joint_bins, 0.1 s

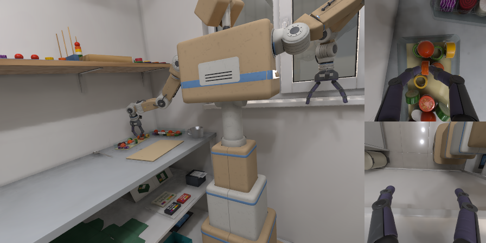R joints -31 129 13 138 -50 5 66, 248 -381 227, 0 0 -100, 0 100 0, 126, tips 0 -74 146, 0 74 147. L joints 10 38 106 54 9 -81 -10, 52 787 40, 27 19 -94, 26 -96 -12, 12, tips 0 14 146, 0 -14 147. Torso joints 656. Base. Camera -919 -366 381, 79 59 -18, 57 -81 -12

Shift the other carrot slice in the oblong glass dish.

128 128 128 128 128 128 128 255 128 128 128 128 128 128 128 128 128 128 128 128 128 0 128 130 129 128 126 129 128 128 128 128
